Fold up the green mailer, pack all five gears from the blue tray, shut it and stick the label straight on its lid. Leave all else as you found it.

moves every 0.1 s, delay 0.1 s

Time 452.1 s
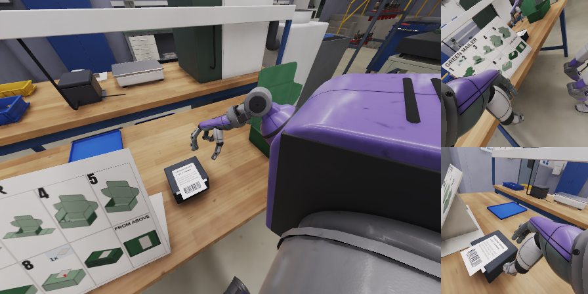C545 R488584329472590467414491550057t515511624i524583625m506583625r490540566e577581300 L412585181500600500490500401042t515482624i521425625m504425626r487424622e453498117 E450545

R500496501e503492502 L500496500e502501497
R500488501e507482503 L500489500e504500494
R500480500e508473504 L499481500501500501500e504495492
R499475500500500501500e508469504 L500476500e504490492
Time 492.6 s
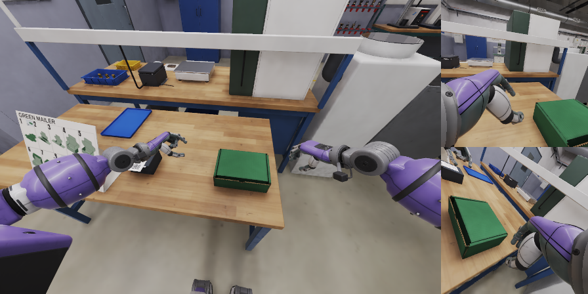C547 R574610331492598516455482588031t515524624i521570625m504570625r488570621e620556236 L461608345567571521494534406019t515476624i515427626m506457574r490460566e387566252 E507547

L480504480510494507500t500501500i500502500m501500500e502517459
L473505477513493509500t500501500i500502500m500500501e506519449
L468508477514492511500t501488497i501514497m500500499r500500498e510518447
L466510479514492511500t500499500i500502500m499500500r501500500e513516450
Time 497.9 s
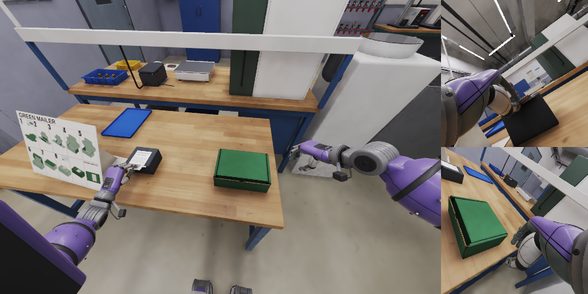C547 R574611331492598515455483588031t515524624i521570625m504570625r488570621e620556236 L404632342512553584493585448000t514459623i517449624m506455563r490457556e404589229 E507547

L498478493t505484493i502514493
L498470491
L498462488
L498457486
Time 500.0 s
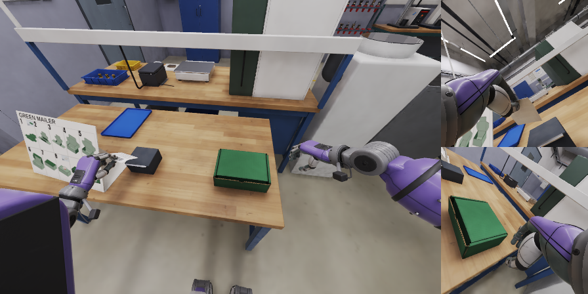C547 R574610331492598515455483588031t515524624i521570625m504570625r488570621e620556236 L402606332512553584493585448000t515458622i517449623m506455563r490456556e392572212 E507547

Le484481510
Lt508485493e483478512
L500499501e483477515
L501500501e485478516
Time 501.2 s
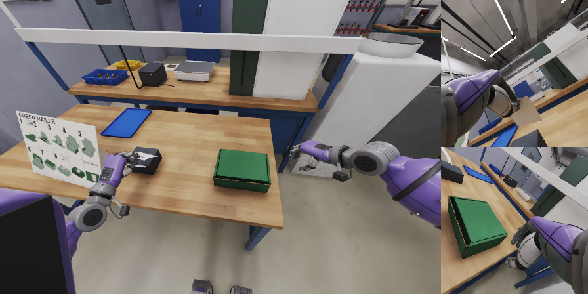C547 R574610331492598515455483588031t515524624i521570625m504570625r488570621e620555236 L430605335513553584498585447000t516458622i517449623m506455563r490456556e399581214 E507547

L548498504499500497500e550539494
L549499505499499497500e554536497
L549499505500499496500
L549498504500500496500
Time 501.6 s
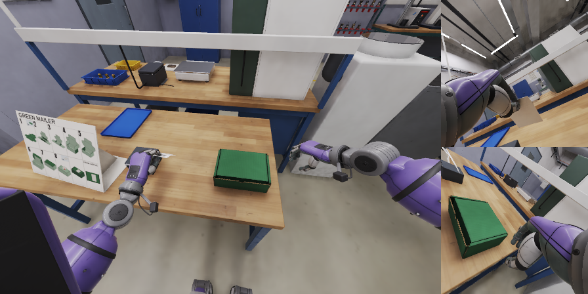C547 R574610331492598515455483588031t515524624i521570625m504570625r488570621e620555236 L448604337515553584502584446000t516458622i517449623m506455563r490456556e420596213 E507547

L547499504499500497500
L547499505499499497500
L547499504499499496500
L548499504499499496500
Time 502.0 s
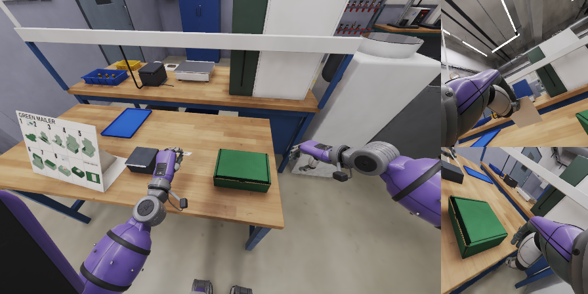C547 R574610331492598515455483588031t515524624i521570625m504570625r488570621e620556236 L471604339517553583508583445000t516458622i517449623m506455563r490456556e430601219 E507547

L549499504500499496500e524509518
L548499504500499496500e519507522
L548500504499500496500e515506527
L547501504499500497500e513504531
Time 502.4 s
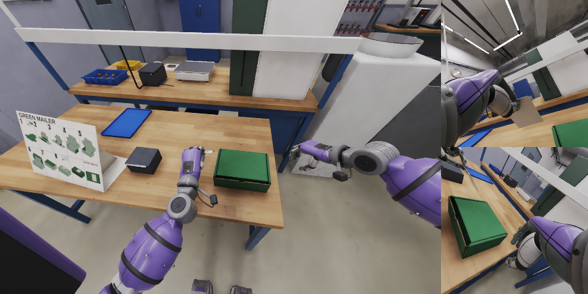C547 R574610331492598515455483588031t515524624i521570625m504570625r488570621e620556236 L489603340518552583514583445000t516458622i517449623m506455563r490456556e440605228 E507547

L547502504500499497500e512503535
L547502503e514501537
L548504503499500499500e518499536
L547504503e527498527
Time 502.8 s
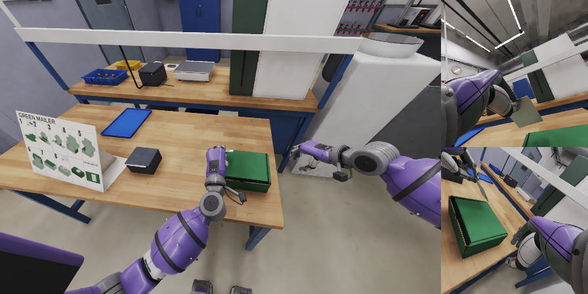C547 R574610331492598515455483588031t515524624i521570625m504570625r488570621e620555236 L510604341519552584517582445000t516458622i517449623m506455563r490456556e446605243 E507547

L546509503
L542514502
L528513501
L515512500
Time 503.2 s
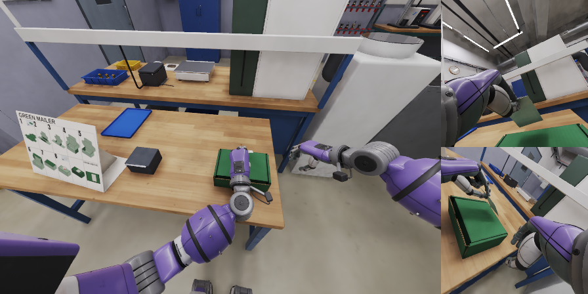C547 R574610331492598515455483588031t515524624i521570625m504570625r488570621e620556236 L528608343519552583517582445000t516458622i517449623m506455563r490456556e460604248 E507547

L504507500
hold
hold
hold
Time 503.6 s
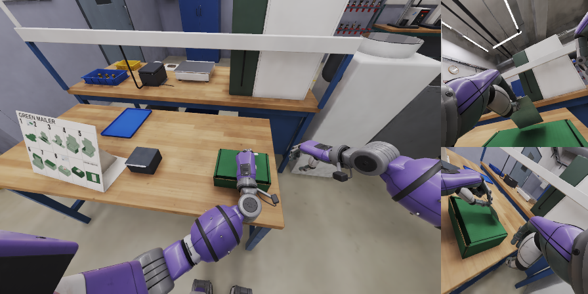C547 R574610331492598515455483588031t515524624i521570625m504570625r488570621e620556236 L530611343520552583517582445000t516458622i517449623m506455563r490456556e461604248 E507547

L501504507501500504500
L502508512501500508500
L501511507
L499512498
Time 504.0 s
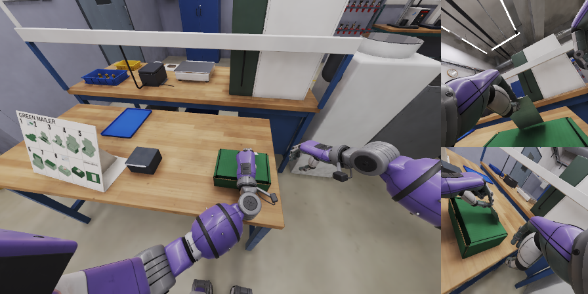C547 R574610331492598515455483588031t515524624i521570625m504570625r488570621e620556236 L530614346516552584511583446000t516458622i517449623m506455563r490456556e462603251 E507547

L498515490
L498516486
L498517485
L498517486500500501500
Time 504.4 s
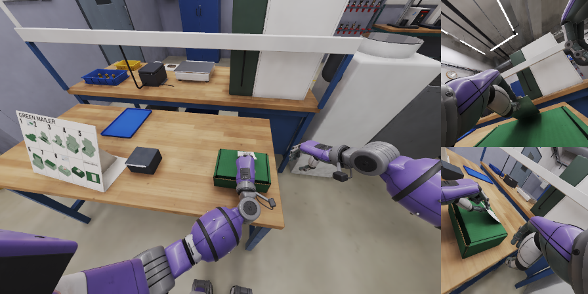C547 R574610331492598515455483588031t515524624i521570625m504570625r488570621e620556236 L530620341516553584511583446000t516458622i517449624m506455563r490456556e461604248 E507547

L499517488
L499515491
L499510495
L500504498
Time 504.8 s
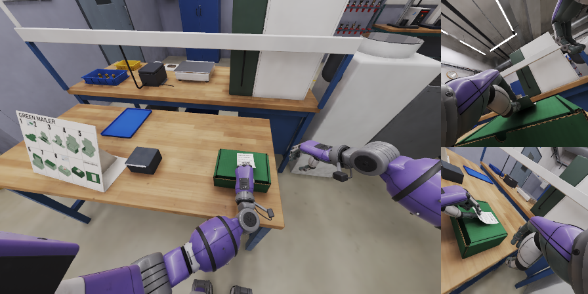C547 R574610331492598515455483588031t515524624i521570625m504570625r488570621e620556236 L529626337516553584510583446000t517458622i517449624m506455563r490456556e460605246 E507547

hold
hold
hold
hold
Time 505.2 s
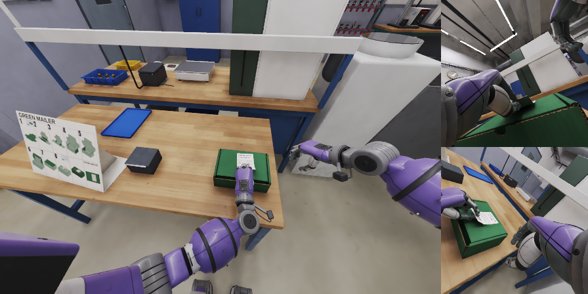C547 R574610331492598515455483588031t515524624i521570625m504570625r488570621e620556236 L529626337515553584510583446000t517458622i517449624m506455563r490456556e460605246 E507547

L500500498500503500500
L499500497500505500500e488500504
L499500497500506500500e486500504
L499499498500506500500
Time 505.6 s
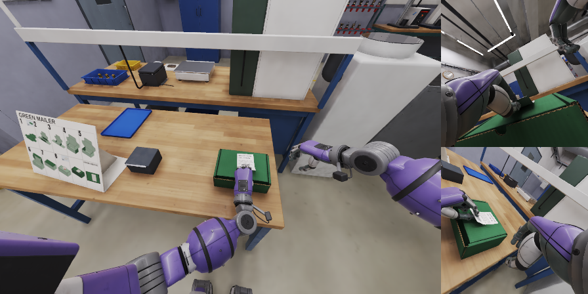C547 R574610331492598516455483588031t515524624i521570625m504570625r488570621e620556236 L529626336520553583507583445000t517458622i517449624m506455563r490456556e457605247 E507547

L500500498
hold
hold
L500492504
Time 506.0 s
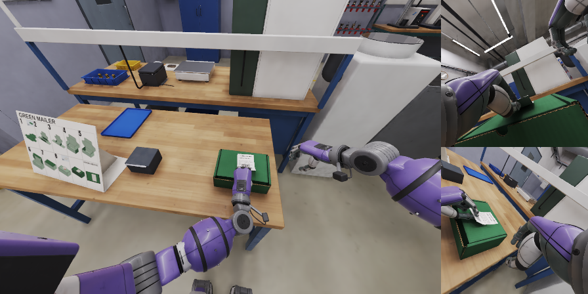C547 R574610331492598515455483588031t515524624i521570625m504570625r488570621e620556236 L529626336523553582505583445000t517458622i517449624m506455563r490456556e455605247 E507547

L500484508
L500480513
L500480516
L500482517
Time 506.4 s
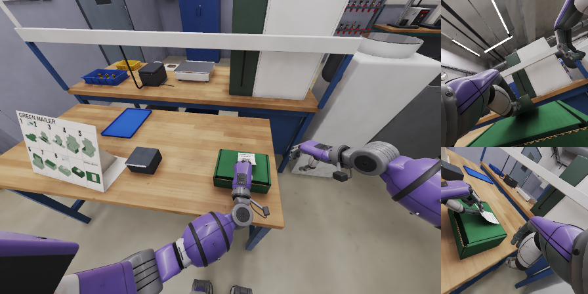C547 R574610331492598515455483588031t515524624i521570625m504570625r488570621e620556236 L529618341523553582505583445000t517458622i517449624m506455563r490456556e455604249 E507547

L500485516
L500489511
L500491506
L500494501
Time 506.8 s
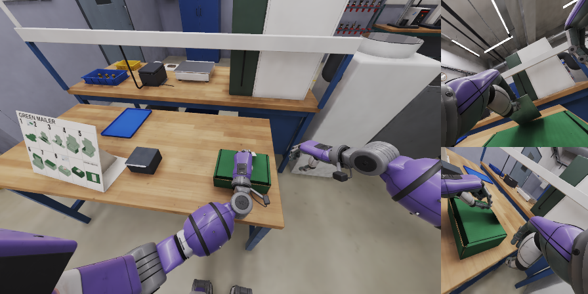C547 R574610331492598515455483588031t515524624i521570625m504570625r488570621e620556236 L529613345523553582506583445000t517458622i517449624m506455563r490456556e456604251 E507547

L500496499
hold
hold
hold
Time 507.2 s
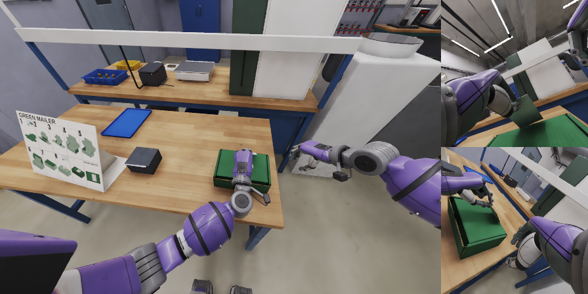C547 R574610331492598515455483588031t515524624i521570625m504570625r488570621e620556236 L529613345523553582505583445000t517458622i517449624m506455563r490456556e456604251 E507547

L501500495501502503500
L502500491501504506500
L502504490
L501509492
